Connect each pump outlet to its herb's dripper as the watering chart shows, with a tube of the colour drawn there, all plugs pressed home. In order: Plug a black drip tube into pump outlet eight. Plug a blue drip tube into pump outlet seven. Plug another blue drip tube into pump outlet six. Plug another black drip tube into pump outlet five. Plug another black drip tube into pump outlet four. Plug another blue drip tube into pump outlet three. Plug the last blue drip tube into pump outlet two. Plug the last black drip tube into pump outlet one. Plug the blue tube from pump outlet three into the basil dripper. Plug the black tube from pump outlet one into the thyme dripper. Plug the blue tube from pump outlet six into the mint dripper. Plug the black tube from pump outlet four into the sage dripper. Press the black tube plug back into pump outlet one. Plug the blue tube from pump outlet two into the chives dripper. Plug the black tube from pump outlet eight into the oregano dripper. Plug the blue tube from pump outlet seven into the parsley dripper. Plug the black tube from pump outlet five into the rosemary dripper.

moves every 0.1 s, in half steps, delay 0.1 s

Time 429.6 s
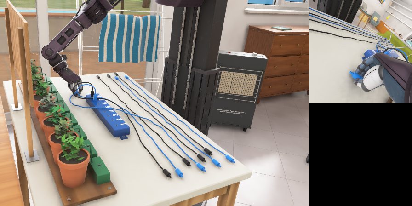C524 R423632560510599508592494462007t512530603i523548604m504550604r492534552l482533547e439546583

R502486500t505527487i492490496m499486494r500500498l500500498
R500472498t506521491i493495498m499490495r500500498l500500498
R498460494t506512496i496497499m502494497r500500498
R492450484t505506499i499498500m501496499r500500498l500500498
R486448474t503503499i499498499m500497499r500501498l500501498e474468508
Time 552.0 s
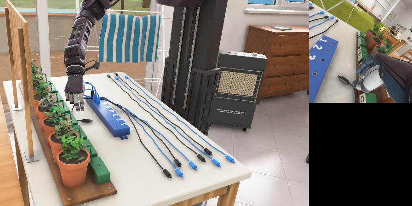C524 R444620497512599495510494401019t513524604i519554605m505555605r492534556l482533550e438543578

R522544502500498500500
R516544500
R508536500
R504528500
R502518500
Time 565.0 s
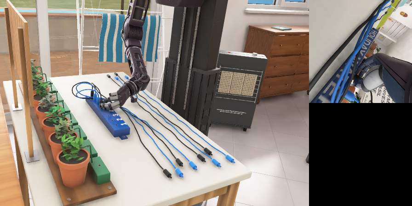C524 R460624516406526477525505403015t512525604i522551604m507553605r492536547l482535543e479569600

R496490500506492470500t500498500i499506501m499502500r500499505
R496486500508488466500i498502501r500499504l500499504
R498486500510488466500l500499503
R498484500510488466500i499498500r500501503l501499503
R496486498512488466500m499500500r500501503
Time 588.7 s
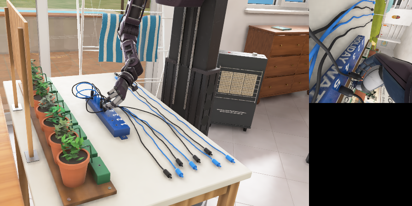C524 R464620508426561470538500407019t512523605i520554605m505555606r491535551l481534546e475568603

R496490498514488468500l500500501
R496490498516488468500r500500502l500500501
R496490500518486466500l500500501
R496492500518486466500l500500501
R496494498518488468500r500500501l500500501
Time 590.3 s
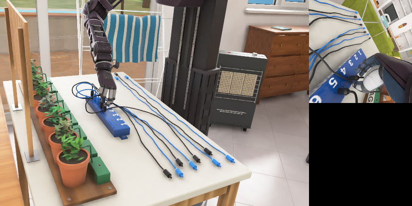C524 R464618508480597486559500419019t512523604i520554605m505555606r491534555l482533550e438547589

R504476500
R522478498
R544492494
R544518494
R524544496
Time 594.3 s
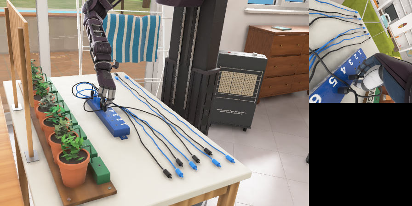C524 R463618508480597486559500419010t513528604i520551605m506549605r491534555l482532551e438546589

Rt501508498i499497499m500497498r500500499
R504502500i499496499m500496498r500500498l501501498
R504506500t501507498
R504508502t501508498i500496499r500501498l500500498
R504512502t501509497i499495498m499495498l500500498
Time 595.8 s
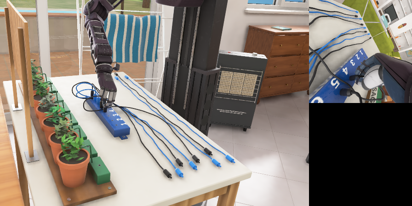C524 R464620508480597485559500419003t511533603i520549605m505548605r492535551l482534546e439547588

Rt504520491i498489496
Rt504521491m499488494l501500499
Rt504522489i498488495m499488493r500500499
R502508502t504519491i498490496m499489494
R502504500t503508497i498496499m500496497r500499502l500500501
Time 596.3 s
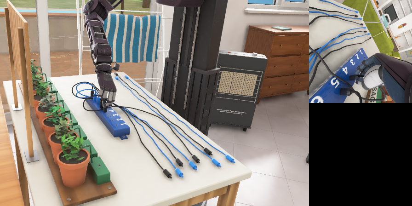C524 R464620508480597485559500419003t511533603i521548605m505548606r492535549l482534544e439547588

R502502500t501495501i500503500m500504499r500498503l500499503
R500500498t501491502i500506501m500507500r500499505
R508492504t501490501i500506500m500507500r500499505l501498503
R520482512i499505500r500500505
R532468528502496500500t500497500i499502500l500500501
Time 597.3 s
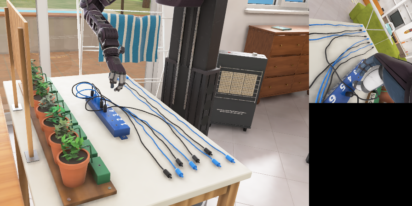C524 R471605523483598489569504427019t512524604i520555605m505555605r492533556l482532549e433541597

R489486602518462494500
R491500594518462492500
R493506584518462492500
R493508578518462492500
R493510574516462492500
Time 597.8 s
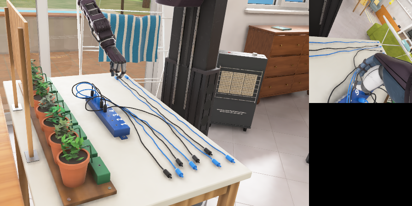C524 R468603549490600501590509457019t512524604i520555605m505555605r492533556l482533550e424526608

R493512574514462490500
R495512574514460490500
R497510572512460492500
R499508572510460492500
R499510574508460492500
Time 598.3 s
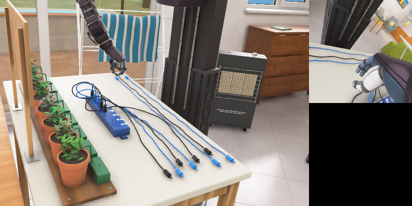C524 R467605566496600508599505487019t512524604i520555605m505555605r492533556l482533550e423524611

R499512578508460492500
R501512582506460492500
R501512590506460494500
R503514600504458494500
R501520606504462494500e506492536
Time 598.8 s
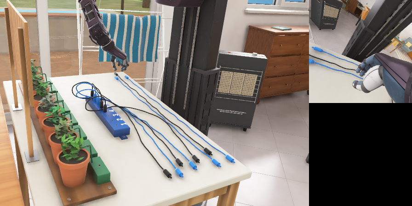C524 R467609590499599512597498525019t512524604i520555605m505555605r492533556l482533550e425522619

R499530610502466496500e508492536
R493540600502470498500
R489546582502476498500
R490546560502484498500
R490542538
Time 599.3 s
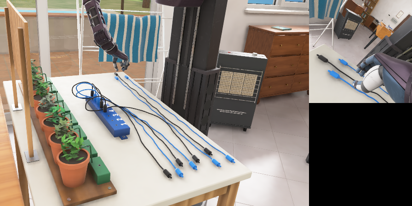C524 R466619613499599513588494547019t512524604i520555605m505555605r492533556l482533550e427523625

R492528520500496500500
R496514506
hold
hold
hold
R496506510
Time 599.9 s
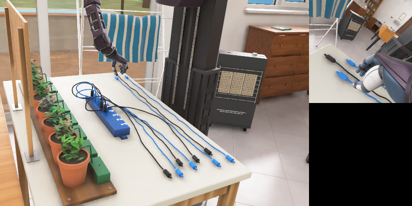C524 R465623615499599513587494549019t512524604i520555605m505555605r492533556l482533550e428525625

R490516522
R486526530502500500500
R484532528
R490534520
R496530510
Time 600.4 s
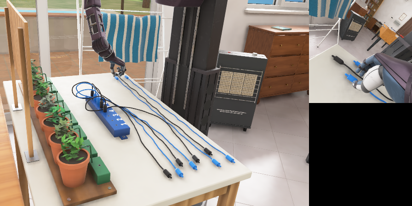C524 R461628621499599514587494549019t512524604i520555605m505555605r492533556l482533550e429527626

R500524502
R500516498
R502508498
hold
hold
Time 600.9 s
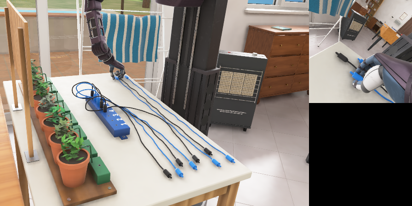C524 R461632622499599513587494549018t513524604i520555605m505555605r492533556l482533550e430530624

Rt500503500i500495500m500496500
hold
hold
Rt500503500
Rt501514495i499493497m500494497r500500498l500500499
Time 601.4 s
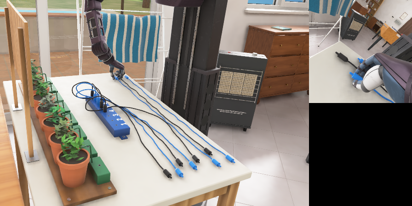C524 R461632622499599513587494549013t513525604i520551605m505551605r492533556l482533550e430530624

Rt503530486i498485493m499486493l500500498
Rt506540476i497480490m499481489r500500497l501500498
Rl501500498
Ri496480491r500500498l501500498
Rt505535480i498481491m500483491r500500498l500500498
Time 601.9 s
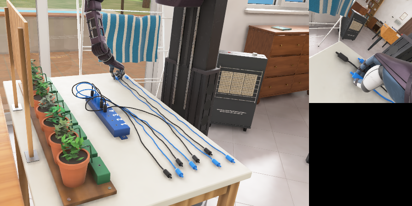C524 R461633622499599513587494549008t513529603i518549604m504549604r492533553l483533547e430530624

Rt504531483i498482492m500485492r500500498l500500498
Rt502526488i497486494m500488494r500500498l500500498
R502500500t501520492i496490496m502492496r500500498
R500494498t501514495i496494497m503494497r500500498l500501498
R502484496t500510497i499495498m501496498r500501498
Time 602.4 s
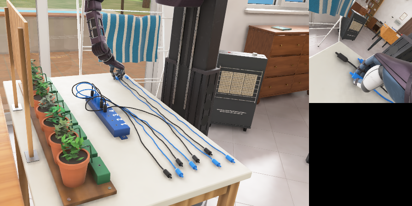C524 R461632622499599513587494549009t513528603i519549605m505549604r492533550l482533545e430530624

R504472494t500507498i499497499m500498499
R506462494i499496499m500497499l500501499
R504454494t501512496i499494498m500495498r499501499
R504452494t502516494i499491497m499492497
R504456492t502519493i498490496m499491496
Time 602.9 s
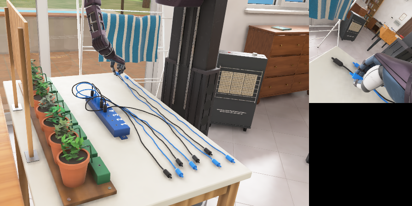C524 R462623621499599513587494549010t513527603i520549605m505550604r491535548l482535543e428523629

R504466494t503523490i498488495m499489494r500501499
Rt502520492i498490496m500491495
Rt502519493m500492496r500501499
Rt502518493i498491496
Rt502517494i499492497m500493497
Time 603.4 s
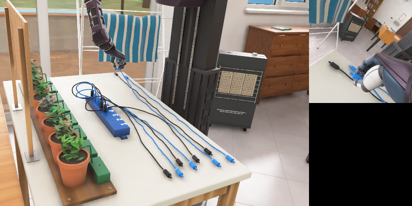C524 R462619620499599513587494549009t513528604i519549605m505549604r491536547l482535543e428521630

R502494498t502519493i499491497m499492496
R502474492496502502500t504527488i498487495m499488494
R502448482492506504500t504527487i497486494m499487493
R500420472488508504500t504527487i497484493m500486493
R498404464484510504500t504528487m499485493
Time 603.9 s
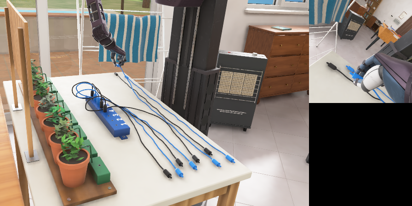C524 R462609617498600509589498546008t513529603i520549605m506549604r491536547l482535543e429514636

R492402450480512506500t504531484i497482492m498484492
R491412436478514506500t504533483m498483491
R489430418476518506500t504531484i497484493m502486492
R489450404472520506500t503529486m500488493
R491472400470520508500t501526487i501484493m500489494
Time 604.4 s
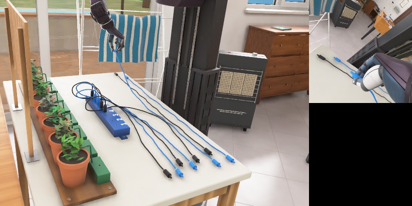C524 R460590602493599492593510535008t515528604i518549605m504547604r491536547l482535543e431504645

R493488404468522508500t500524490i497487495m501490495
R495496412468522508500t499521492i497489496m502492496
R497498418468524506500t499518493i497491496m500492496e490504484
R501500424468524506500t499516494i498492497m499493497e490504484
R503502428468524508500t500514495i498494498m499494497
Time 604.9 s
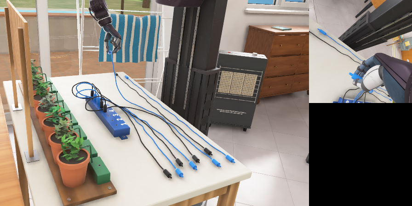C524 R457587577481592466597523509009t513527604i519548605m505549605r491536547l482535543e428505640

R505504434468524508500t501516495i499493498m500493497
R507504436468526506500t502520492i499490496m500491495
R508502438470526506500t502522491i499488495m500489494
R510502440470526506500i498489495
R512502442470526506500
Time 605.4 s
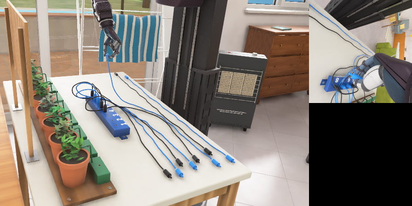C524 R457588562468581451595528484008t513528604i520548605m506549605r491536547l482535543e428509637

R512502444472528506500i497490496
R512502444472528508500
R514504442472528508500
R514504442472530508500
R514504442474530508500
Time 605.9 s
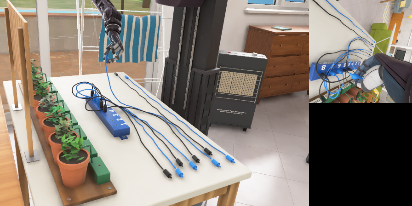C524 R460588547450565443585525453008t512528604i519548605m506549605r491536547l482535543e433527635

R516502442474532508500
R516502440474532510500t503521492i499490496m498490495
R518502438476532510500
R519504436476534510500
R521508434478532510500
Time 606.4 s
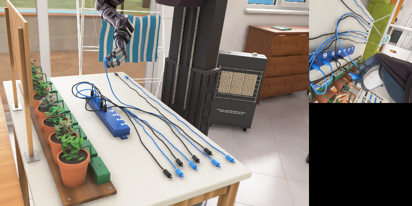C524 R462588533433550446569518430009t513528604i520548605m505549605r491536547l482535543e443544630

R521512432478534510500t502520492i498491496e582578449
R523518430478532512500
R523528426478532512500
R523542422480532512500
R523552424482532512500t503522491m500489495
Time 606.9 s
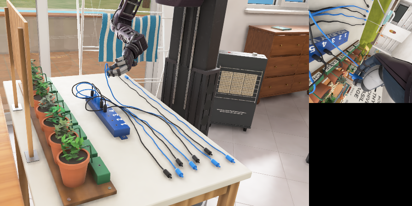C524 R466592516415534459546508411009t513528604i520548605m505549605r491536547l482535543e464563617

R521562432484528512500e581532413
R516568442486524510500
R510564454488516508500
R508554466492510504500
R504542476496506502500
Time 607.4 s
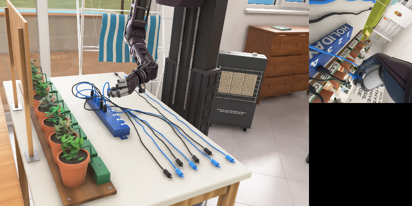C524 R469607501406521475525498403009t513528604i520548605m507549605r491536547l482535543e484570593

R502532484t502520492i498491497
R502518490
R502508496t502517494i498493498m498491496r500501500
Rt502513495i499494498m498493496
Rt502513496
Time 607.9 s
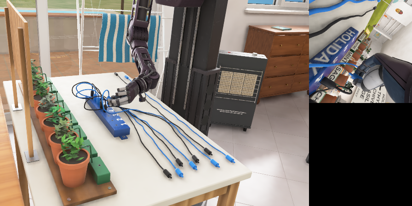C524 R470612499405521476524498403009t513528604i520549605m506549605r492536547l482535543e486569588

Rt501512496i499494498m499493497
Rt501515495i499493498m499493497
Rt501518493i498492497m500492496
Rt501519493
hold
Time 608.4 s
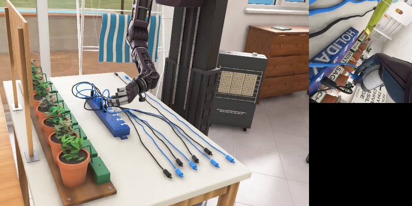C524 R469612499405521476524498403009t514527604i520548605m505549605r492536547l482535543e486569588

Ri499491497m499491496
hold
hold
hold
Rt501518494i498492497m499492496
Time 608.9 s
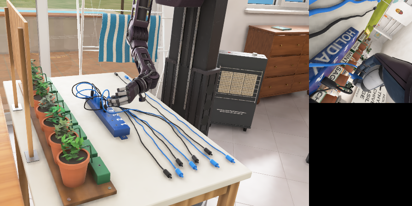C524 R469612499405521476524498403009t514527604i521548605m505549605r492536547l482535543e486569588

Rt501517494i498493497
Rt501516494m499493496
Rt501515495
Rm500493497
Rt501517494i498492497m500492496
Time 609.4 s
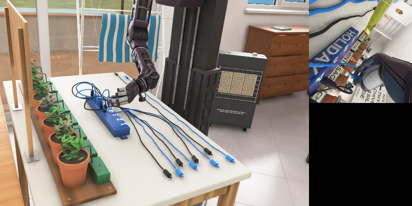C524 R469612499405521476524498403009t514527604i520548605m505549605r492536547l482535543e486569588

Rt501519493i498491497
Rm500491496
hold
R502508500
R504518500502500502500t501517494i499492497
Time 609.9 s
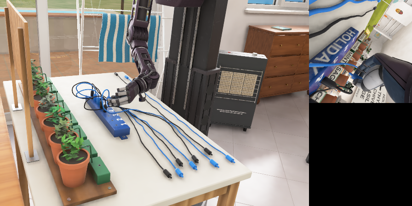C524 R469612499405521476524498403009t514528604i520548605m506549605r492536547l482535543e486569588

R504526498
R502530498
R502528498t501515494i498493497m499492496
R500524500t501515495
R502516500500500498500m499493497
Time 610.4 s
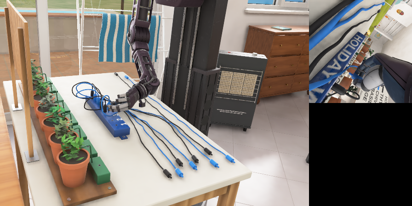C524 R470619499405520476524499403009t514527604i520548605m505549605r492536547l482535543e488569584

R502510500t501518494i499492497m499492496
Rt501520492i499491496m499491495
R500502498
Ri498491497
Rt502521491i498490496m500490495
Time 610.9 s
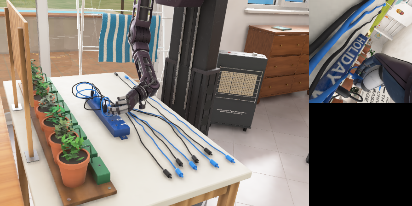C524 R470620499405521476524498403009t513528604i520549605m504549604r492536547l482535543e489569583

Rt502522491i498489496
hold
R500502500502500500500
R500504500508498500500t501520492
R500506500510498500500
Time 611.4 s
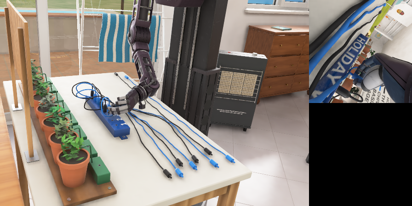C524 R470620499405521476524499403008t513528604i520549605m504549605r492536547l482535543e488569583

R500508500t501519493i498490497m501491496
R500508500
R500506500t501518493
R500504500t500517494i499491497m499491496
Rt500515495i499492497m499492497
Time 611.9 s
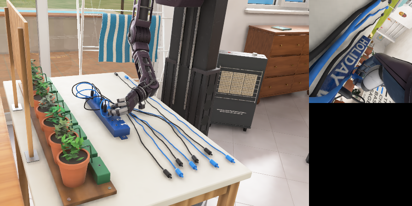C524 R470622499405522476525503403009t513528604i520549606m505549605r492536547l482535543e489569583

Rt500514495
Rt501515494m500492496
Rt501516494
Rt501520492i498489496m500490495
R500502500t504532483i497483492m499484491r500500501
